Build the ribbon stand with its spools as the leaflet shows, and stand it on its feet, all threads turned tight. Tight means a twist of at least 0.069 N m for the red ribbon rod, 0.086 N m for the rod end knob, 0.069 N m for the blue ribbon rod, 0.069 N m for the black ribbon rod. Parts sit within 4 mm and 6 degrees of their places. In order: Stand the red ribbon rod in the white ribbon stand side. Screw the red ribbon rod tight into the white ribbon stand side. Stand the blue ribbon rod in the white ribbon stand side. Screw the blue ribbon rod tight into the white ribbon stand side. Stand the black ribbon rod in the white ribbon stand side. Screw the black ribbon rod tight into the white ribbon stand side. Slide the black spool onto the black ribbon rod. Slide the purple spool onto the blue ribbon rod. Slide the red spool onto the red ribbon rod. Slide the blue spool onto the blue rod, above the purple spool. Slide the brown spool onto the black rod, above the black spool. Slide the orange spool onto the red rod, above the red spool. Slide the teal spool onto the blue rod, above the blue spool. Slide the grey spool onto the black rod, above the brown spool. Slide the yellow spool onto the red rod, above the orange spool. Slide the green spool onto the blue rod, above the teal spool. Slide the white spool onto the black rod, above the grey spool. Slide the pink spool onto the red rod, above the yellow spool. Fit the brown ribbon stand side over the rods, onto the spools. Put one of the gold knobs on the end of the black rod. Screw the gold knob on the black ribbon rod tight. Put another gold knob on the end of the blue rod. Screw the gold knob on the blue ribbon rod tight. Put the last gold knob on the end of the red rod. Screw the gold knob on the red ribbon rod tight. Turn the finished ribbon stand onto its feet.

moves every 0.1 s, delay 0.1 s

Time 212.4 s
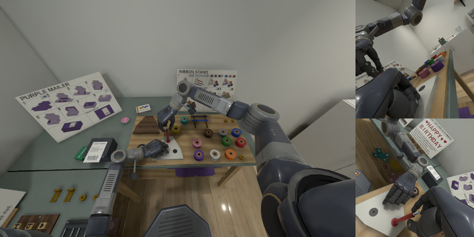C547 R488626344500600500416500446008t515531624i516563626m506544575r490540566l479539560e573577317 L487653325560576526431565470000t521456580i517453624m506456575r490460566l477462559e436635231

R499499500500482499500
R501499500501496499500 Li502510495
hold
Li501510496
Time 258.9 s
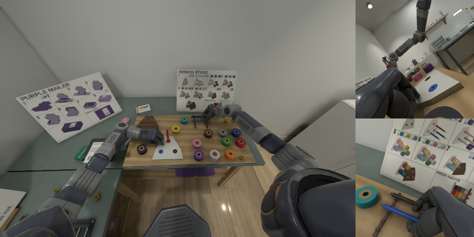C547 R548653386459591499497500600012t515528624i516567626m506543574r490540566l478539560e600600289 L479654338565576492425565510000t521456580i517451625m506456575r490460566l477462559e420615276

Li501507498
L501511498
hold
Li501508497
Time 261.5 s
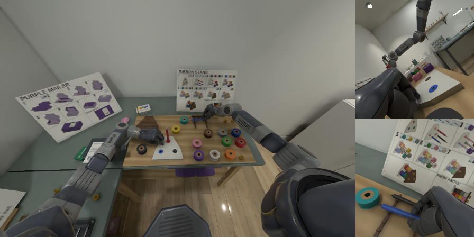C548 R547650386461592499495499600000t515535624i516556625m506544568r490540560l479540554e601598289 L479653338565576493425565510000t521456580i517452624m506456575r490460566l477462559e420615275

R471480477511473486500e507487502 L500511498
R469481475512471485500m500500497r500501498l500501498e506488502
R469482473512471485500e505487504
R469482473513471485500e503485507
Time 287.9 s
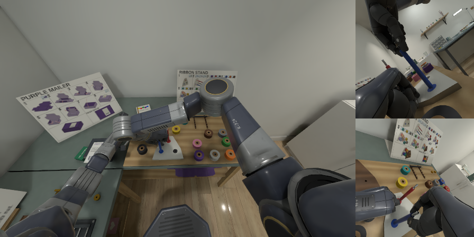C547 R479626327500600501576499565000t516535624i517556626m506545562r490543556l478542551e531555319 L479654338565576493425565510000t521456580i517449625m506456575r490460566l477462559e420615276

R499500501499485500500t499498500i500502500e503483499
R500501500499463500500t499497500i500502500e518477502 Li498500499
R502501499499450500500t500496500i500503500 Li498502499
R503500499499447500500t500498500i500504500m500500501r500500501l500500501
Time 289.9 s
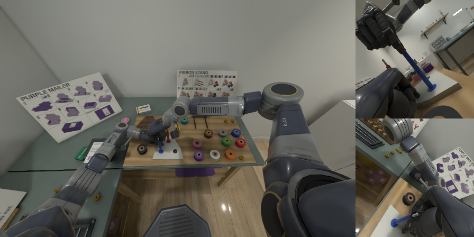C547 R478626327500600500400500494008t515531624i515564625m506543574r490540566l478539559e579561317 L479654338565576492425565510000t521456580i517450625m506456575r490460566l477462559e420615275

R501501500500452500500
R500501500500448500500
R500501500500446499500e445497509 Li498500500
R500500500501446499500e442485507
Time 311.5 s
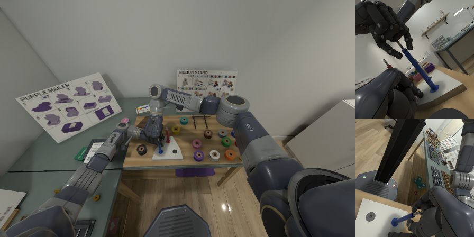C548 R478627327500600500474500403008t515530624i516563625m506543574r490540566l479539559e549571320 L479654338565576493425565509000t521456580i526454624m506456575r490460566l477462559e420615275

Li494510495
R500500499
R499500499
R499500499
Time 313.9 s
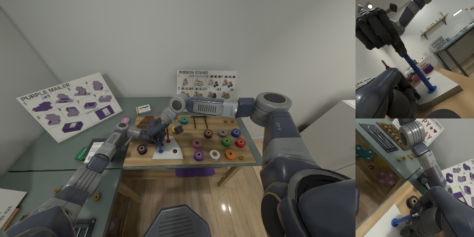C547 R478627327501600500401501486000t513535624i518555626m506543567r490540559l479540554e577565317 L480654338565576492425565510000t521456580i517454624m506456575r490460566l477462559e420615276

R501500499500528501500m500500497l500501498e496463499
R501500499500527500500
R501500498500527500500t505513496i501485494m500501498r500501499l500501499e486471500 Li502512495
R501500498500528500500
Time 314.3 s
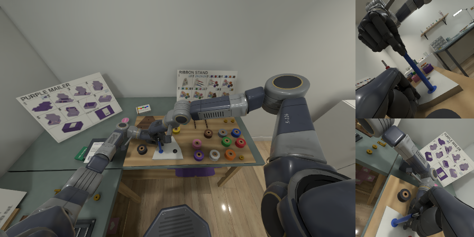C547 R478627328500600500403500525000t513535624i518556626m506544564r490541557l478541552e577550317 L480654338565576492425565510000t521456580i517453624m506456575r490460566l477462559e420615276

R501500498500529500500 L501510500
R501500499500532500500t506513496i503485495r499501499 Li499513494
R500500498500540500500e472512508 Li498512495
R500500498501548500500
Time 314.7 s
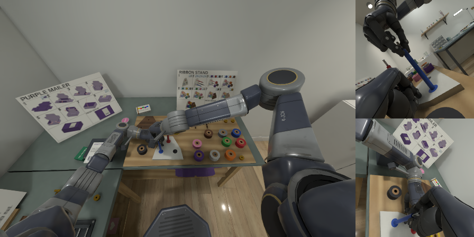C548 R478627327500600500427500568001t515535624i516556626m506545563r490542556l478541551e572549318 L480654338565576492425565509000t521456580i522453624m506456575r490460566l477462559e420615275

R499500498501552500500e449512508
R499500499500554500500
R499500499500555499500i501484493m500501500r500501500e446514501 Li501510495
R499500498500555499500
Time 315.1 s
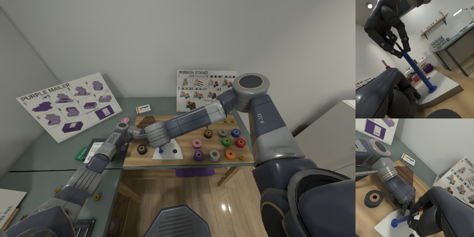C547 R479627328499600500495500600001t515535624i518556626m506544563r490542556l478541551e553555322 L480654338565576492425565510000t521456580i518453624m506456575r490460566l477462559e420615276

R499501498500555499500e452504493 Li501510495
R499500498500551499500e454485489 Li500511495
R498499498500532499500 Li501512495
R499499499500511500500e491496497 Li501510496
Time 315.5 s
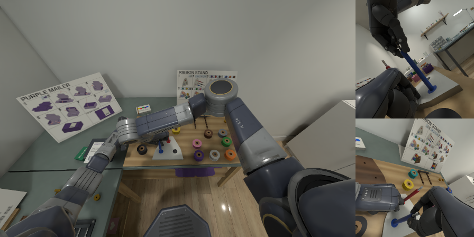C547 R479627327500600500569499573001t515535624i516556626m506545563r490543556l478541551e533555319 L479654338565576492425565510000t521456580i517452624m506456575r490460566l477462559e420615276

hold
R500500498 Li502512495
Rt503509497i502489496
R499500499t501503499i501496499
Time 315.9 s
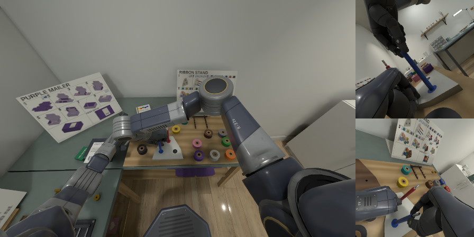C547 R479627327500600501575499566001t516535624i516556626m506545563r490543556l478541551e531554318 L479654338565576492425565510000t521456580i517452625m506456575r490460566l477462559e420615276

R499500499499496500500t500499500i500501500 Li502512495
R499500500499475500500t500498500i500502500e511490502
R500500500500454500500t500496500i499502499
R501500500500444500500i500502499e539480505 Li503514494
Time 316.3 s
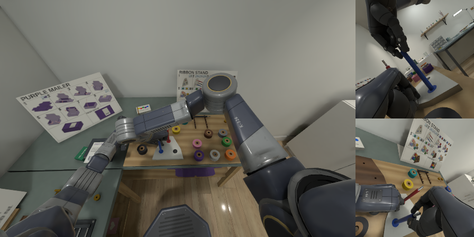C547 R478627328500600500556500583004t515534624i516559626m506545563r490543556l478541551e533552319 L480654338565576492425565510000t521456580i517451625m506456575r490460566l477462559e421615276

R501500500500442500500t500499500
R502500500500442500500i499503500m500500501r500500501l500500501e554484501
R501500500499443500500t500500501m500498504r500498503l500500503e555485497
R501500500499447500500m500497506r500497504l500499503e548487493
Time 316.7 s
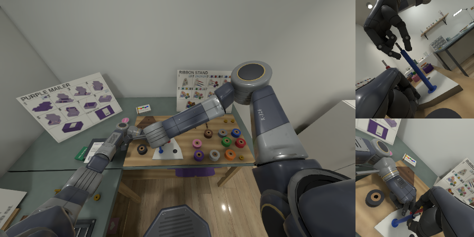C547 R478627327501600500472500596007t515532624i515562625m506545564r490543557l478542552e552545320 L479654338565576492425565510000t521456580i517452624m506456575r490460566l477462559e420615276

R501500500499452501500m500500505r500499505l501498505
R501500501499460501500m500500503r500499503e525488492
R500499502500470501500m500500502r500500502l500500503e508479492
R500500502500477501500t500499500m500500502r500500502l500500502
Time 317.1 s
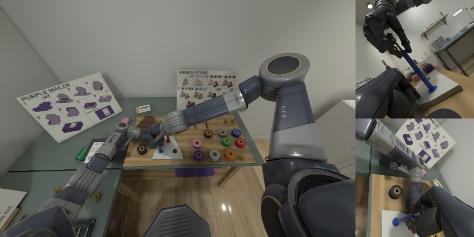C547 R478628327501600500418501557008t515531625i515563625m506544569r490540562l478540557e568539317 L479654338565576492425565510000t521456580i517453624m506456575r490460566l477462559e420615276

R499500501500479501500m500500502r500500502l501499502
R500500502500479500500m500500502r500500502l501499502e512514502
R500500502500479500500m500500502r500500502e523538506
R501500501499475500500m500500502r500500502e526558506
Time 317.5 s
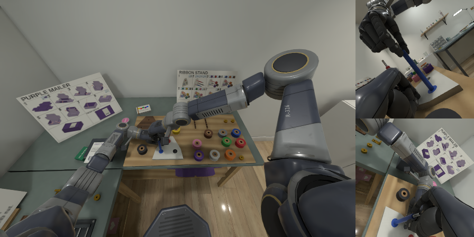C547 R478627328501600501404501528008t515530625i515563625m506543571r490540564l479539559e570537316 L480654338565576492425565510000t521456580i517453624m506456575r490460566l477462559e421615276

R501500500500471500500m500500502e521565503
R500500500500469501500m500500502e507564501
R500500500500466500500e493561500
R500501500501457499500e476554501
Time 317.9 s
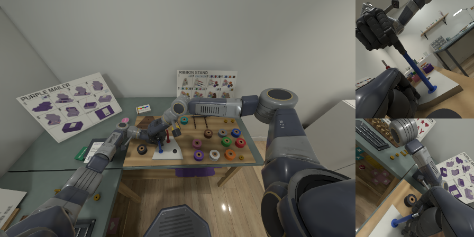C547 R478627328500600500401500485008t515530625i515563625m507543574r490540566l479539559e578563317 L479654338565576492425565510000t521456580i517453624m506456575r490460566l477462559e420615276

R500501500500453499500
R500501500500468500500
R500500500500488500500
hold
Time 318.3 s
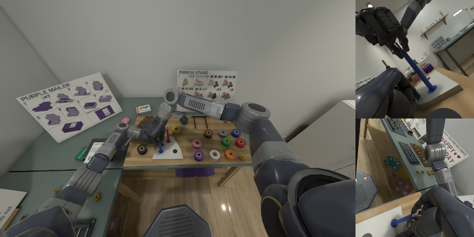C548 R478627327500600500422500438008t515530625i515563625m507543574r490540566l479539559e568577318 L480654338565576492425565510000t521456580i517452624m506456575r490460566l477462559e421615276

hold
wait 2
R500501501 Li502512495
R501501501
hold
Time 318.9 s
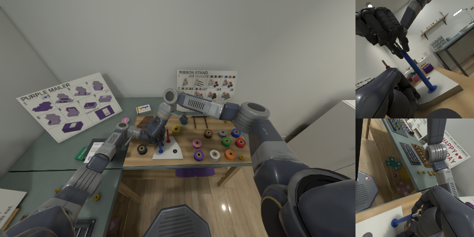C547 R478627327500600500423500437008t515530625i515563625m507543574r490540566l479539559e567577318 L480654338565576492425565510000t521456580i517453624m506456575r490460566l477462559e420615276

hold
hold
Li498511495
Rt500506500i501495500
Li497511495
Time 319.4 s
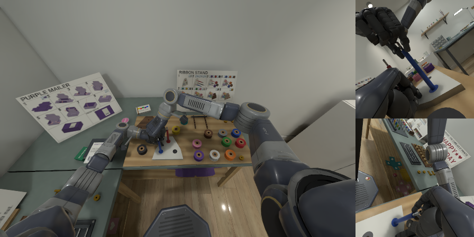C548 R478627327500600500423500437008t515530625i515563625m507543574r490540566l479539559e567577318 L479654338565576493425565509000t521456580i522453625m506456575r490460566l477462559e420615275

R500500500500501500500t500506500i501495500
Rt500506500i500496500
R500500500500501500500t500505498i500496498
Rt501511496i501491497m500500498r500500498l500501498 L501510499
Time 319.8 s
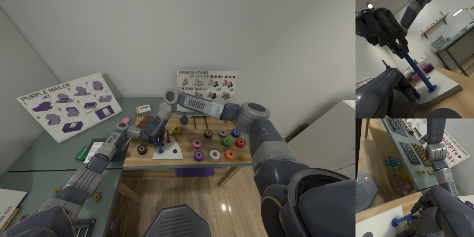C547 R479627327500600500422500437002t515535625i516559626m507543574r490540566l479539559e567577318 L480654338565576492425565510000t521456580i517452625m506456575r490460566l477462559e420615276

R500500500500501500500t502516493i503486494m500500497r500500497l501500497
Ri503485495l501500497
R500499499500511500500m500500497r500500497l501500497
R500499500500528500500t501515495m500500497r500500497e523497495
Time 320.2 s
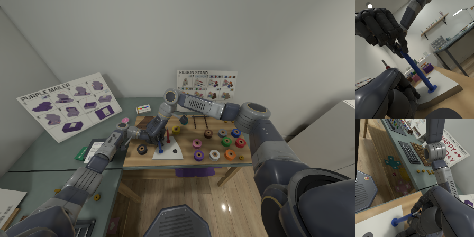C548 R478627327500600500421500438000t515536624i517558625m507543572r490540563l479539557e568577318 L479654338565576492425565510000t521456580i517452625m506456575r490460566l477462559e420615275

R501500500501538500500m500500497l500500498
R501500500501541500500t503516495i501487495m500500497r500500497l500500498
R500499500500540501500e520482496
R500500500500539501500t507516495m500500497r500501497l500501498e511486498
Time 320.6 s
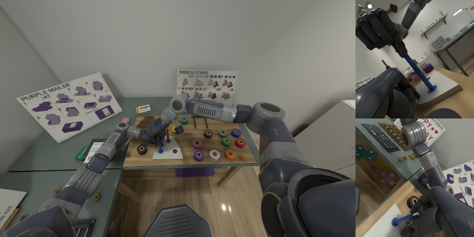C547 R478627327501600501401501485000t512536624i517557625m507543568r490540560l479539554e578575316 L479654338565576492425565510000t521456580i517452624m506456575r490460566l477462559e420615276

R500500500500537500500e505511496
R500499501500527501500t510516495m500500497l500501498e499520496
R500499501500512501500
Rt512516495m500501498r500501499l500501499
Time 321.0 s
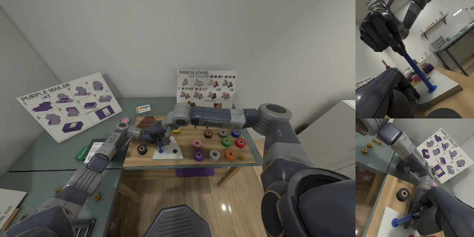C547 R478628327500600500406500535000t509537624i517556625m507543565r490541557l479540552e581576314 L479654338565576492425565510000t521456580i517452624m506456575r490460566l477462559e420615276

hold
Rt509514495i501489496
Rt504506498i501495498
Rt499500500i500501500m500499501r500499500l500499500
Rt499498500i500502500
Rt500497500i500503500
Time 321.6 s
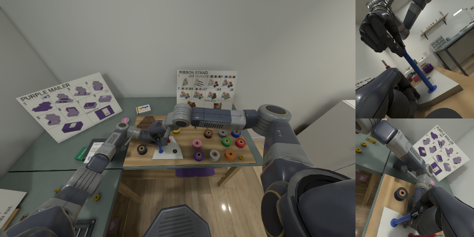C548 R478627328500600501407499537000t511536624i516557625m507544563r490541557l478541551e581576314 L479654338565576492425565510000t521456580i517452624m506456575r490460566l477462559e420615275

R500500498504497498500t501496500i500503500
R500500498511494497500t502494500i499505500m500500502r500500503l500500502 Li502511495
R500500496520489495500t503496500m500500505r500499504l501499503
R500501495528484493500t503498500m500500504r500500507l501499506
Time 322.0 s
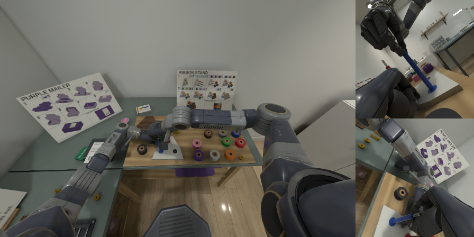C547 R478627327502599513405498531008t512530624i516562625m507543565r491540558l478540552e581575314 L479654338565576492425565510000t521456580i517452625m506456575r490460566l477462559e420615276

R501504494532482494500m499500507
R502508495534482495500 Li501511496
R502513496534482498500t501500500m500500505r500500502l500500502
R503517497533481500500r500500502l500500502
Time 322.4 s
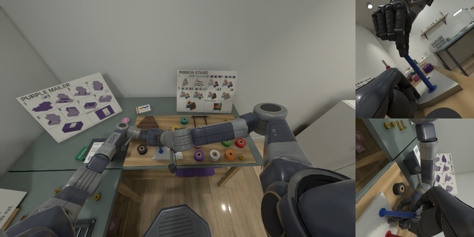C547 R479629327501581559400499503010t514529624i515564625m506543572r491540564l479539557e579575315 L479654338565576492425565510000t521456580i517452625m506456575r490460566l477462559e420615276

R503521497529483502500e522543474 Li502512495
R502524498523486503500e524545468
R501519498515494502500e513535475 Li502512495
R499508499507504501500e496526487
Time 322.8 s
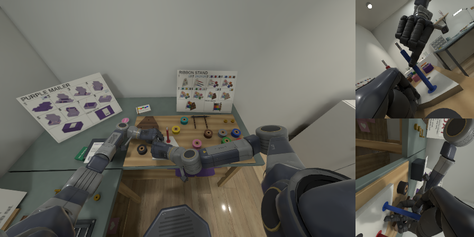C547 R479636326484555582402500481009t515529624i515564625m507543574r491540566l479539559e587592305 L479654338565576492425565510000t521456580i517452625m506456575r490460566l477462559e420615276

R498501500502508500500e491516496
hold
hold
hold
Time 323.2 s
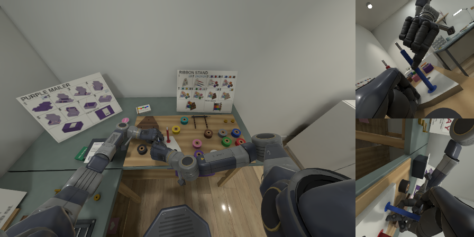C547 R479638326489549586401500487009t515529624i515564625m507543574r491540566l479539559e586599302 L480654338565576492425565510000t521456580i517452625m506456575r490460566l477462559e421615276

hold
hold
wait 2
R499499500500503500500t500504500i500496500
R499500499500505500500
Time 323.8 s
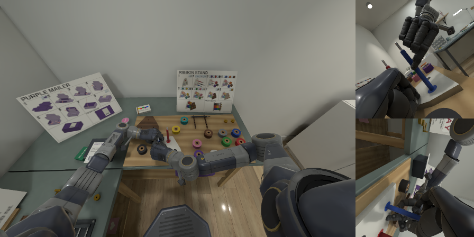C547 R479638326490549586401500488009t515529624i515564625m507543574r491540566l479539559e585599302 L479654338565576492425565510000t521456580i517452625m506456575r490460566l477462559e420615276

Rt500504500i500496500
R500500500500501500500t500504500i500496500
Ri500496500
R500500500t500504500i501495500
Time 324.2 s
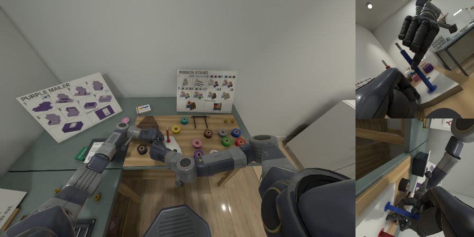C547 R479638326493549587400500492002t515534624i516560626m507543574r491540566l479539559e584602301 L479654338565576492425565510000t521456580i517452625m506456575r490460566l477462559e420615276

R500500500500501500500t500506498i501493498
Rt502523491i504477490m500500498r500500498l500500498
Rt505536481i508464479m500500497r500500497
Rt506540477i508461474m500500497l501500497
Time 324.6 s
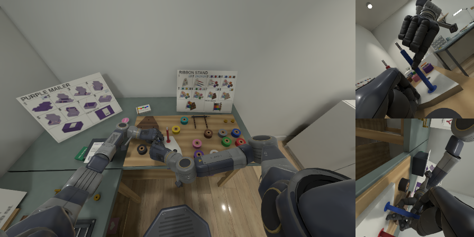C547 R479638326494549587400500493000t515536624i518557626m507543573r491540565l479539558e583602301 L479654338565576492425565510000t521456580i517452625m506456575r490460566l477462559e420615276

R500501500500501500500t505540477i506461474m500500497r499500497
Rt506540477m500500497r499500497l501501498
Rm500500497l500500498
R500500500500502500500m500500497r500500497l500500498
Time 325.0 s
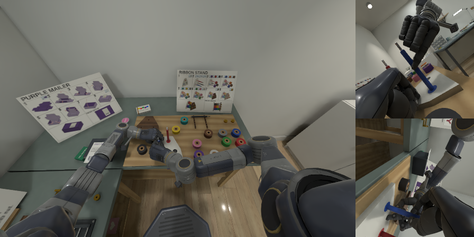C547 R479638326495549587400500494000t515537624i516557625m507543569r490540561l479540555e583603301 L479654338565576492425565510000t521456580i517452625m506456575r490460566l477462559e420615276

R499500500500506500500
R498500500500510500500m500500497r500501497l500501498
R498500500500512500500
R498500501500512500500i508462475m500500497r500501498l500501498
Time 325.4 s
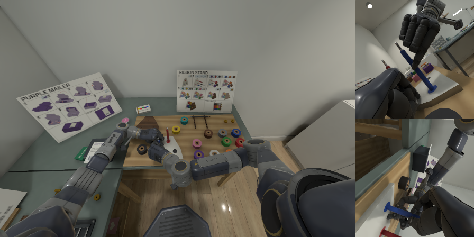C547 R478638326502550587400500502000t515537624i517556625m507543567r490540559l479540553e579606300 L479654338565576492425565510000t521456580i517452625m506456575r490460566l477462559e420615276

R498500501500512500500t506535482i506468482m500500497r500501498l500501498
R499500501500513499500t505528487i504475487r500501498l500501498
R499500501500513499500t504520492i503482493m500501498r500501498
R498500501500512500500r500501499l500501499
